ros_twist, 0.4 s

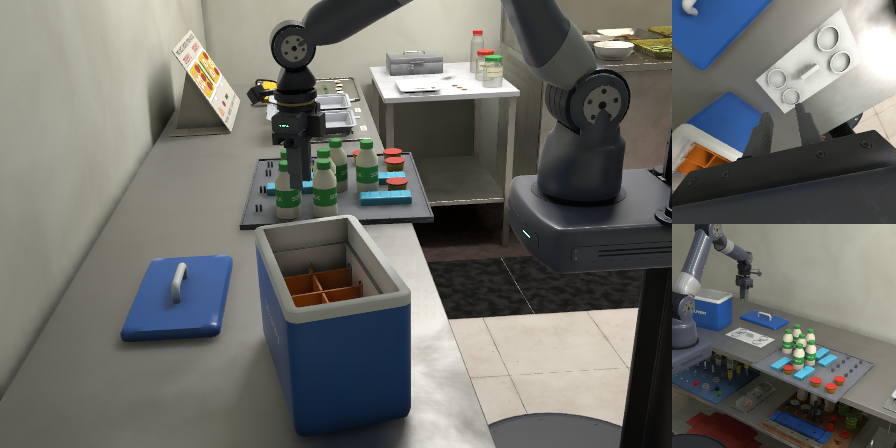R 558 41 213, 0 0 -100, -35 -94 0, 32. Base. Camera 541 1224 629, -3 -92 -39, -100 5 -4

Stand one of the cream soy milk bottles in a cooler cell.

twist: {linear: {x: 0.017, y: -0.235, z: -0.020}, angular: {x: 0.00, y: 0.00, z: -0.32}}
gripper: {position: 0.032}
cmd_vel: {linear: {x: 0.000, y: 0.000}, angular: {z: 0.000}}
